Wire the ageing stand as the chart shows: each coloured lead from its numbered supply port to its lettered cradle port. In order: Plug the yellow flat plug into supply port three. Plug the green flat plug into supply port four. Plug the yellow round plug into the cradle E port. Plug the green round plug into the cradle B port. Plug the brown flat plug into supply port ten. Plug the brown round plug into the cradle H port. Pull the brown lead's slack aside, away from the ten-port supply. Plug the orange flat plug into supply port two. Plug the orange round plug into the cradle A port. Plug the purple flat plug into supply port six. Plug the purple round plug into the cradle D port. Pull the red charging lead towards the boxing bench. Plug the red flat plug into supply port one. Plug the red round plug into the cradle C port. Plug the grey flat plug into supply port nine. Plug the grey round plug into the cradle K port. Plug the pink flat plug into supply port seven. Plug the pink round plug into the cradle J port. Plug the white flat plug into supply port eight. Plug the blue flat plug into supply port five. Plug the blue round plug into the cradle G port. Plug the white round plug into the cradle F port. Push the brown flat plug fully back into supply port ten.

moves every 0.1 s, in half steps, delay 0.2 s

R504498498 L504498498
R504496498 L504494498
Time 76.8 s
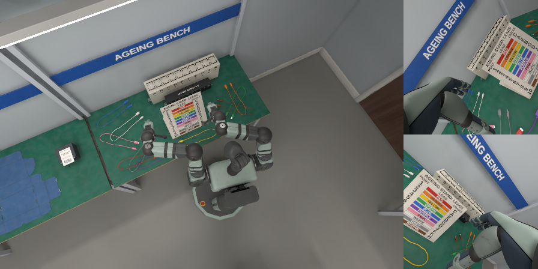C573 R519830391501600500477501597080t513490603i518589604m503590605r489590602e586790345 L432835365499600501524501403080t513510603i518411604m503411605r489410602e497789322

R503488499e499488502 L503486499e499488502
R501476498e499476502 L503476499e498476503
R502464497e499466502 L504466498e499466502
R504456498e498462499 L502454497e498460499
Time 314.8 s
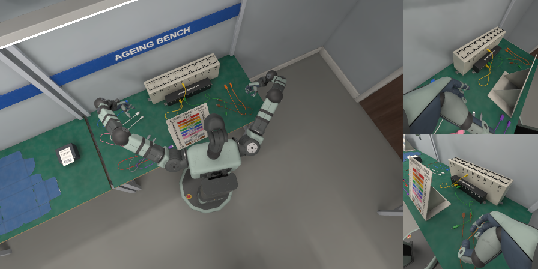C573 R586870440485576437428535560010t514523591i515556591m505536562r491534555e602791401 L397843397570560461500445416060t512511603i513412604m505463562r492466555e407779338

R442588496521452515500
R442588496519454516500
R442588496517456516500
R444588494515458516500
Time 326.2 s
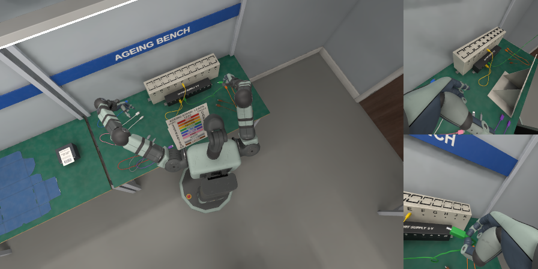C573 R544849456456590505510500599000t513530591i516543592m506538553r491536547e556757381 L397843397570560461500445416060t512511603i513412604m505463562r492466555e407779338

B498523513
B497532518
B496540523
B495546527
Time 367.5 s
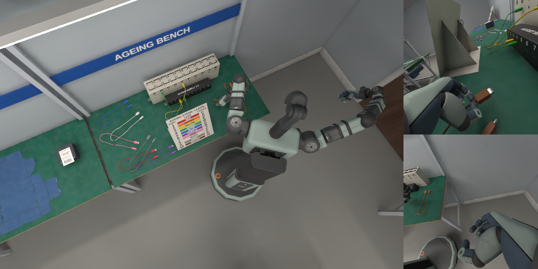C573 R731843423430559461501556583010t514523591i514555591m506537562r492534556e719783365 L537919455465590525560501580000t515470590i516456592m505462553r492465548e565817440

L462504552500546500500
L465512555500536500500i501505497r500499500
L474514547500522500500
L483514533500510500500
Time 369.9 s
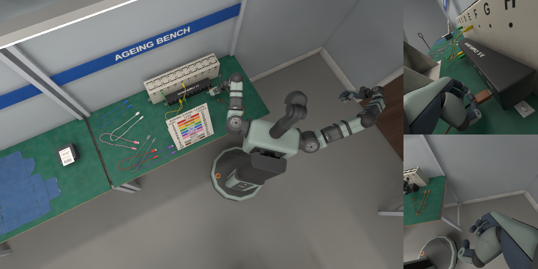C573 R731843422430559461501555583010t514523591i514555591m506537562r492534556e719783365 L525920476484592535585495553000t514470590i517456592m505462553r491464548e559817440

L485496526t501493497i500507496
L484496528t502492496i501508495r500500499
L488498521502500500500t502491496i502509495
Lt503490495i502510494
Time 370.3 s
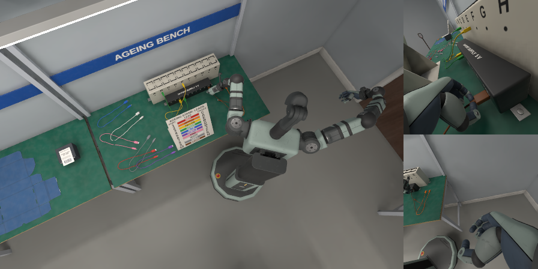C573 R731843422430559461501555583010t514523591i514555591m506537562r492534556e719783365 L524920478484593534585495553000t513469590i516456591m505462553r491464548e559819440

L494496510
L498496500
L501498496
L504498489
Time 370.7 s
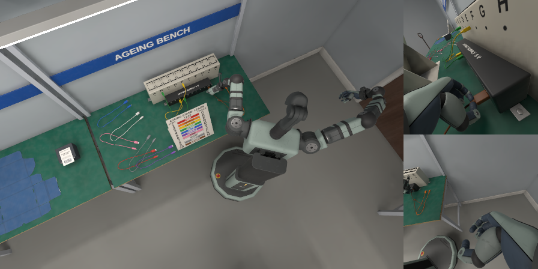C573 R731843422430559461501555583010t514523591i514555591m506537562r492534556e719783366 L524920478484592535585494553000t513469590i516456592m505462553r491464547e558819440

hold
Lt501491495i501509495
Lt501490495
Li501510494
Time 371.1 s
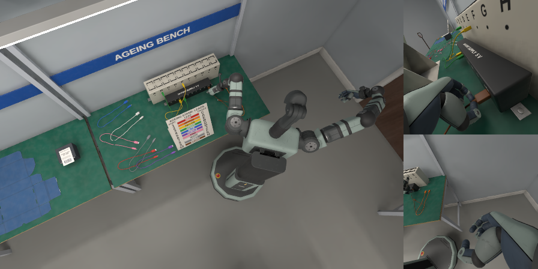C573 R731843423430559461501556583010t514523591i514555591m506537562r492534556e719783365 L524920478484592535585494553000t515469591i517456592m505462553r491464547e558818441

hold
Lt501494496i500506495m500501502r500501502
Lt500502500i499497498m500500505r500501504
Lt500507500i498490499m500501509r500502507
Lt499508501i497488500r500501507
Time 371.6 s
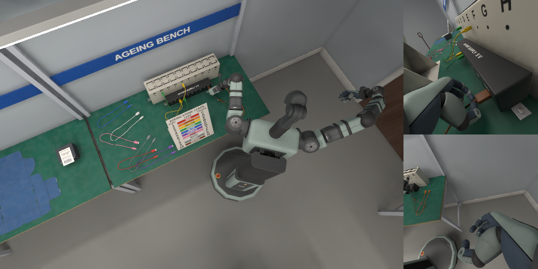C573 R731843423430559461501556583010t514523591i514555591m506537562r492534556e719783365 L524920478484592535585494553000t515469591i517456592m505462553r491464547e558817441

Lt500506500
Li499496501
Lt500500499r500500501
L499496496i500501500
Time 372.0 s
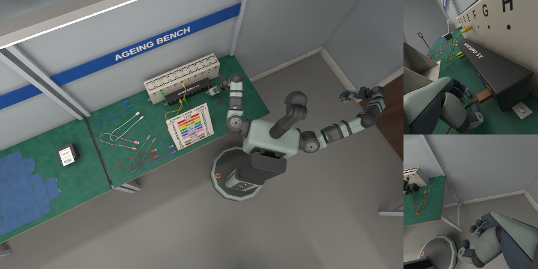C573 R731843422430559461501555583010t514523591i514555591m506537562r492534556e720783365 L524920477484592535585494553009t514476591i515445592m505464562r491466555e559817441

L508478482500496500500
L521460467500488502500
L541452454501472504500
L560456448501454506500
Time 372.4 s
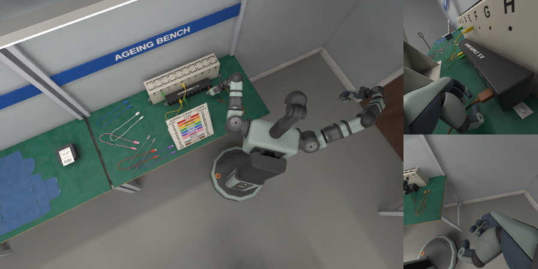C573 R731843423430559461501556583010t514523591i514555591m506537562r492534556e719783365 L525918476484592535584494554010t514476590i514444592m505463562r491466556e559815441

L567474450500444508500
L566496456498440509500
L561520464497440507500
L555536469497448505500
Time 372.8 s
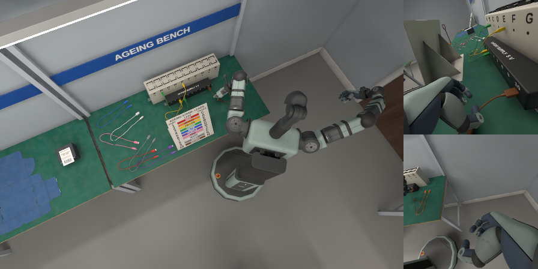C573 R731843422430559461501555583010t514523591i514555591m506537562r492534556e719783365 L539910464468591527559497580009t514476590i514445592m505463562r491466556e566813440

L538542479498466502500
L520540487498484502500
L506524492500494500500
hold
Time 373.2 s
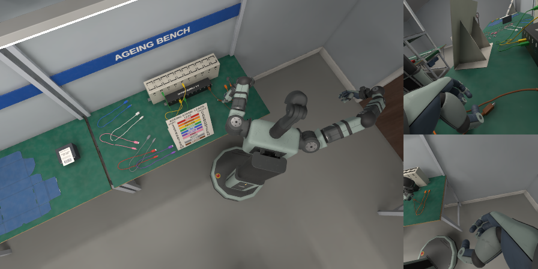C573 R731844423430559461501556583010t514523591i514555591m506537562r492534556e719783365 L549916459458590514531500595009t514476590i514445592m505463562r491466556e572824438

hold
hold
hold
hold
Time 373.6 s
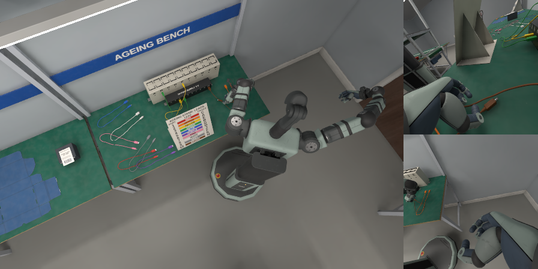C573 R731843423430559461501556583010t514523591i514555591m506537562r492534556e719783365 L550919458458590513529500596009t514476590i514445592m505463562r491466556e573828436

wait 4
L495500495
hold
hold
hold
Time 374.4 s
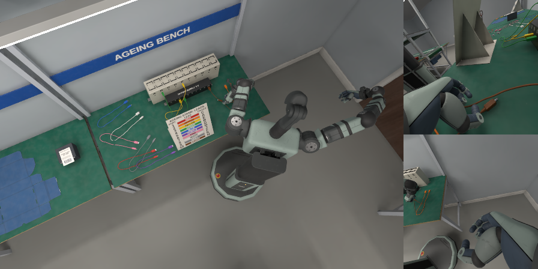C573 R731843423430559461501556583010t514523591i514555591m506537562r492534556e719783365 L550919458458590513529500596009t514476590i514445592m505463562r491466556e573828437

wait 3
L492520502498490500500t500497501i500503500
L487540505498484500500t500498500i500503499
L490544502500488500500t500499500i500501500
L494536499i500501499
L495520497t501497498i501504498m500500499r500500499
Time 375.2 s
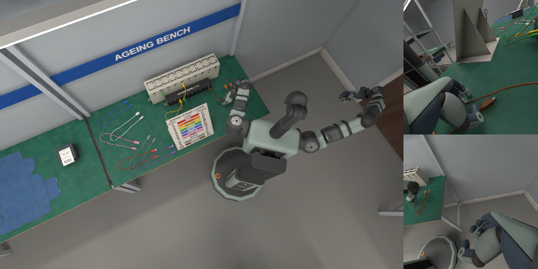C573 R731843423430559461501556583010t514523591i514555591m506537562r492534556e719783365 L549925459457590509522501598006t514474591i515447591m505463562r491466556e575840433

L497506497t500501500i500501500m500500501r500501500
Lt500499500m500500501
L498500498500500500500t500497499i500503499m500500499r500500498
Lt501493498i501506498m500500497
